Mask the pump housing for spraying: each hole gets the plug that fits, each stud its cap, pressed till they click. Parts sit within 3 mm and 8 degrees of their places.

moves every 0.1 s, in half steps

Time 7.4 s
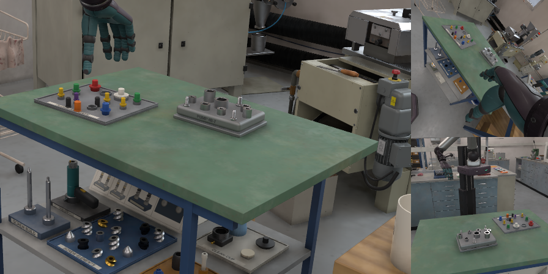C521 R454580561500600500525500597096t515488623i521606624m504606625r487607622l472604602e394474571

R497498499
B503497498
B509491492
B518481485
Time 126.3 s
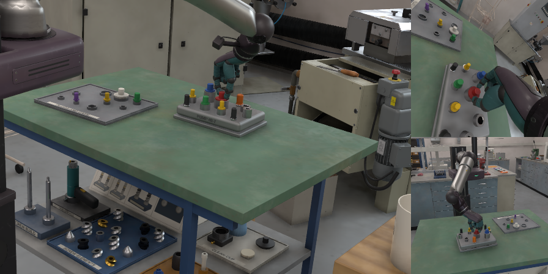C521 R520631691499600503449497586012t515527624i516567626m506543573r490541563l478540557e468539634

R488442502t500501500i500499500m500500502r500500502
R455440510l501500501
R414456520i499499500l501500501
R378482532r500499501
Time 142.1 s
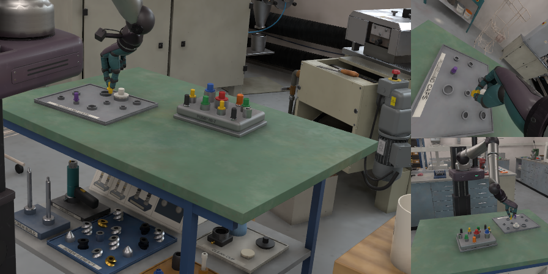C521 R442633703498600503440496580000t515538624i516555625m507544564r490541557l479541552e421513646

R628456460500510500500
R639470457500510500500
R643476456500510500500r500502499
R645478455500510500500
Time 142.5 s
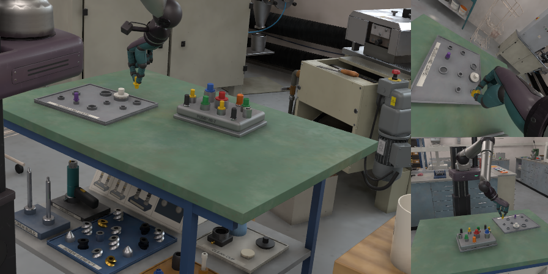C521 R462627697498600503444496583000t514538624i516555625m507545563r490542556l478542551e431511644

R645480455500510500500
R645480455500510500500
R645480455500510500500
R645478455500510500500
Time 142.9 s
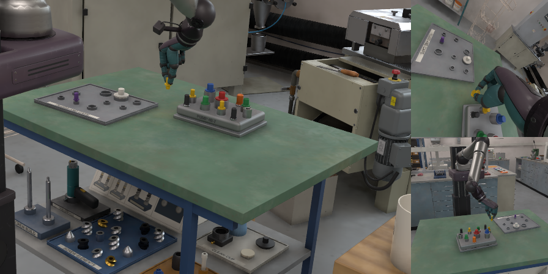C521 R484624691499600503448496586000t515537624i516555625m507545563r490543556l478542551e443514641

R645480455500510500500
R645478455500510500500
R645480455500510500500
R643480456500510500500
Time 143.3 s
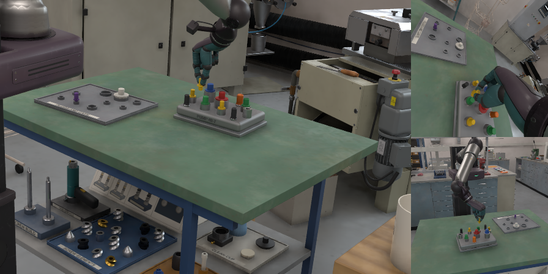C521 R507621684499600503453496588000t515537624i516555625m507545563r490543556l478542551e456518637

R639482455500510500500
R633486457500510500500
R622494460500510500500
R597512468
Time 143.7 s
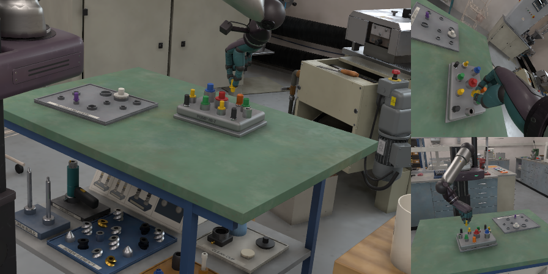C521 R528619677498600503458497591000t515537624i516555625m507545563r490543556l478542551e470526630

R566530477500506500500
R536540487
R515540493502504499500
R505530496
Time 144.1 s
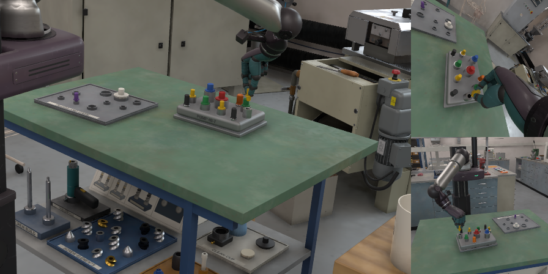C521 R536624674498600503460497592000t514537624i516556625m507545563r490543556l478542551e476535626

R499518498
hold
hold
R497500499
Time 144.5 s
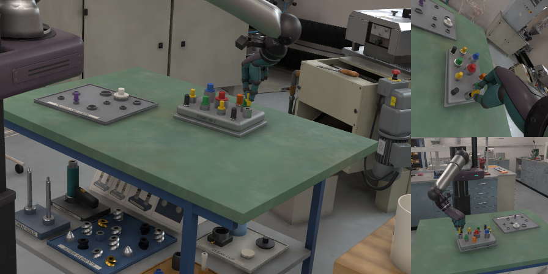C521 R537627674498600504461496592000t514536624i516556625m507545563r490543556l478542551e477536625

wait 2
R499500498502500499500
R497502499507500502500
R497506499509500503500
R497510499509500503500
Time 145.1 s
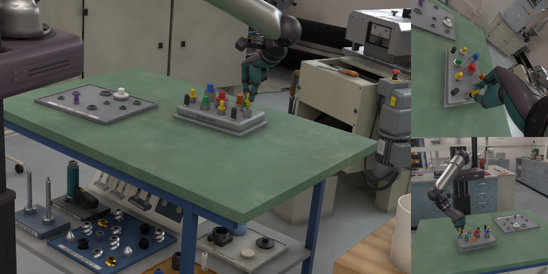C521 R536627675498600506461494592000t514536624i516556625m507545563r490543556l478542551e477537625

R499512498
R499514498
R497514499
R497514499
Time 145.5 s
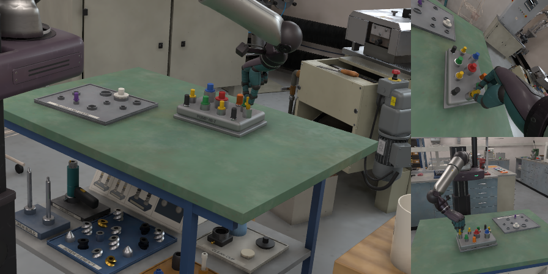C521 R537629675497600508461491592000t514536624i516556625m507545563r490543556l478542551e478539624

R497512499
hold
hold
hold
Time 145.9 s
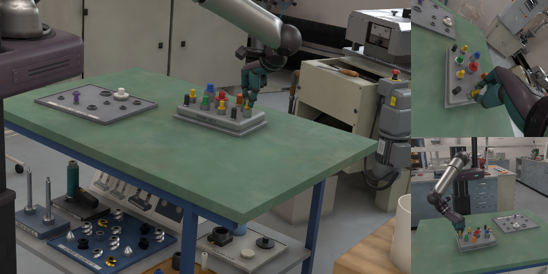C521 R536631675497600509461491592000t514536624i516556625m507545563r490543556l478542551e479540624

hold
R497502499t503520493i503482493
R497512499i503482492
R497522499
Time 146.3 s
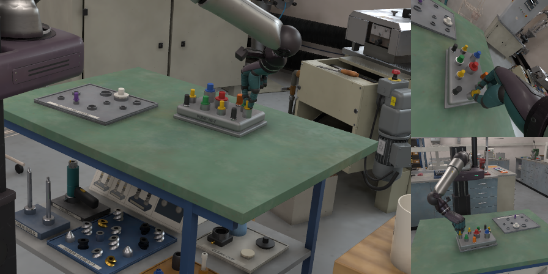C521 R536632675497600509461491592000t514535624i516556625m507545563r490543556l478542551e479540624

R499528498t503521492
R499532498
R497534499
R497530499
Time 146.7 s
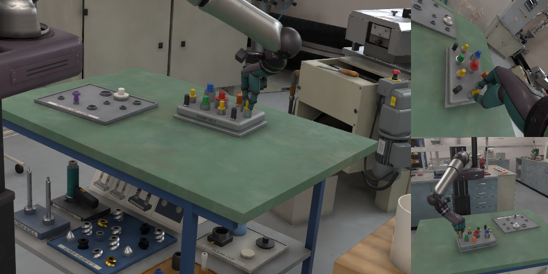C521 R537632675497600509461490591000t515536624i516556625m507545563r490543556l478542551e479542623

R497518499
R497506499
R497496499
R497492499
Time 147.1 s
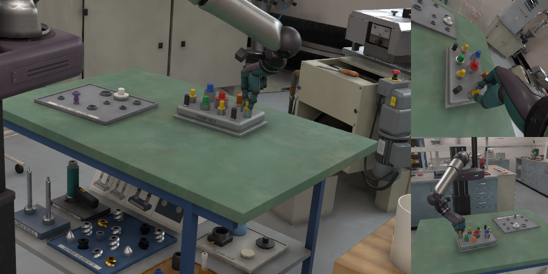C521 R536632675497600508461491592000t514536624i516556625m507545563r490543556l478542551e479541623

R497492499
hold
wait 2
Rt502513496i502489496
R497498499t500502499i500498499
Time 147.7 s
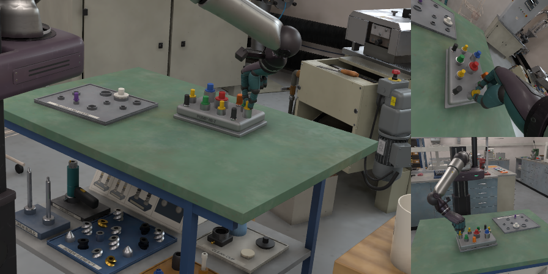C521 R536632675497600508461491592001t514535624i516556625m507545563r490543556l478542551e479540624

R497500499t500498500i500502500
Rt500497500i499504500
Rt500497500i499504500
hold
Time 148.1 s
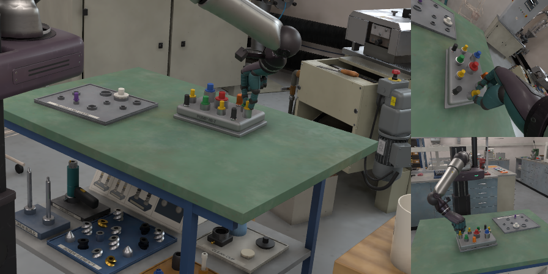C521 R536632675497600509461491592006t514531625i516560625m507545563r490543556l478542551e479540624

Rt501498500m500500502r500499502l500499501
Ri500502500m500499505r500498504l500498504
Rm500497506r500499503l501497504
R499496498i500502501m500500505r500499506l501499505
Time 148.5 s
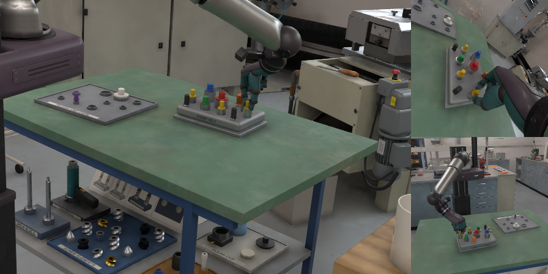C521 R536632675497600509461491592008t515530624i516563625m507543568r490541559l479539555e479540624

R499492498m499501504
R499478498m499501504l500500503
R499454498m500500502r500500502
R492426494t500491500i499508500m500500502r500500502l500500502
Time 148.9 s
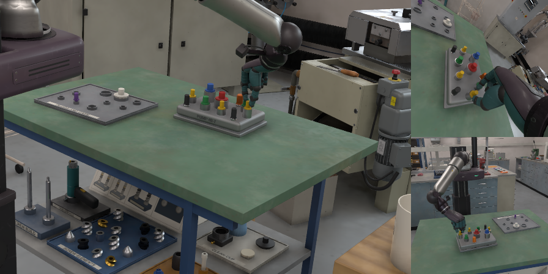C521 R537628675497600508461491592009t515529625i515564626m506544572r490541564l478539558e478539624

R480402481t500485500i499515500m500500502
R460398464
R436410440t500492500r500499501
R416430424m500500501
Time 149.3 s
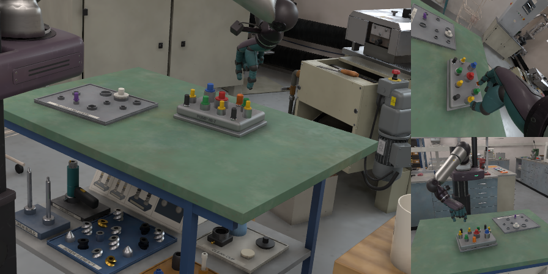C521 R531614669497600509461491592031t515515625i515579626m506544574r490540566l478539559e473523626

R403446411
R400458407
R403464411
R413470420
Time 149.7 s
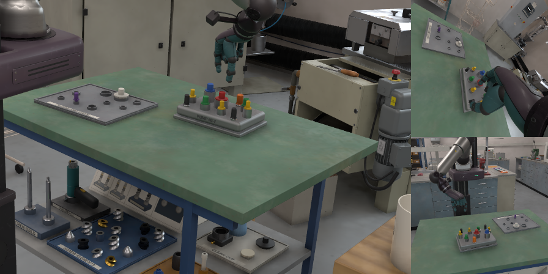C521 R516607656498600509461491592032t515514625i515579626m506544574r490540566l478539559e463506627

R427476435
R447482450
R465488467
R479492479
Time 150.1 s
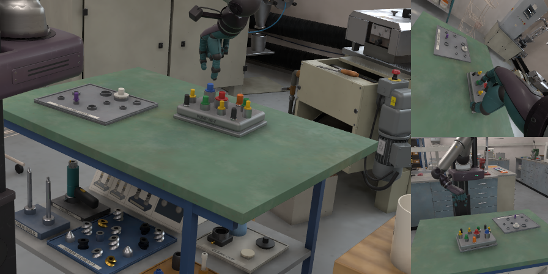C521 R507604649497600509461491592032t515514625i515579626m506544574r490540566l478539559e457498625

hold
hold
hold
hold
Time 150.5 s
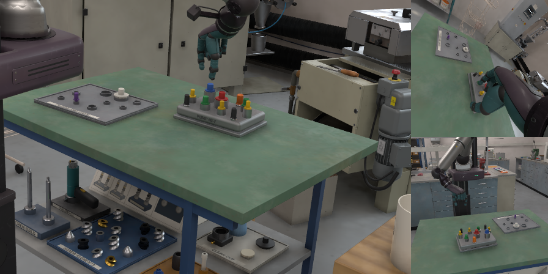C521 R507604648497600509461491592032t515514625i515579626m506544574r490540566l478539559e457497625

hold
hold
hold
hold
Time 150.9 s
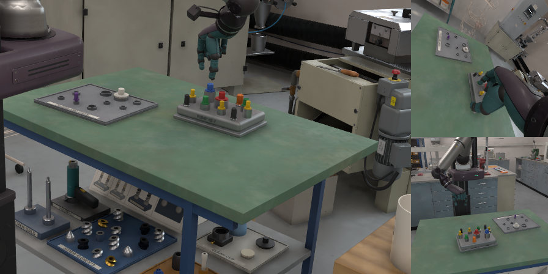C521 R507604648497600508461491592032t515514625i515579626m506544574r490540566l478539559e457497625

hold
hold
hold
hold
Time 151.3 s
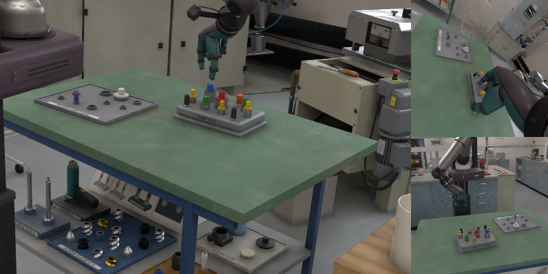C521 R507604648497600508461491592032t515514625i515579626m506544574r490540566l478539559e457497625

done
